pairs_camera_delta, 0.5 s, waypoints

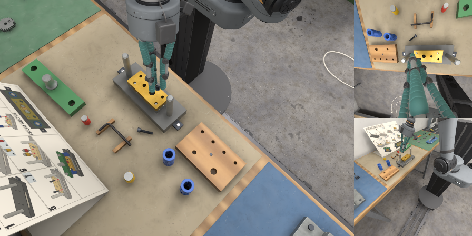R -50 -83 616, -3 69 72, -100 -8 4, 15. Base. Camera 1564, 5 -39 -92

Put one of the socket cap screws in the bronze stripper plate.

position x=+14 y=+13 z=+41 rotation rx=-10.6 ry=+9.3 rz=-8.6 grip=-15
